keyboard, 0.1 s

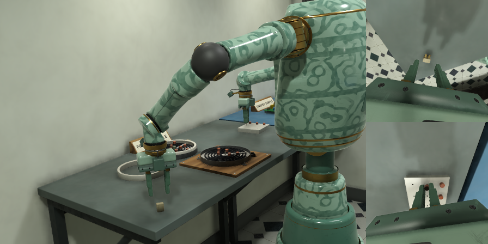R 289 503 2024, 1 100 0, 39 -1 92, 11. L -107 483 1145, -1 100 0, 97 1 24, 40. Base. Camera 551, -2 23 97, 100 7 0

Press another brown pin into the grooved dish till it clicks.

R> a5 r14 s13 x11
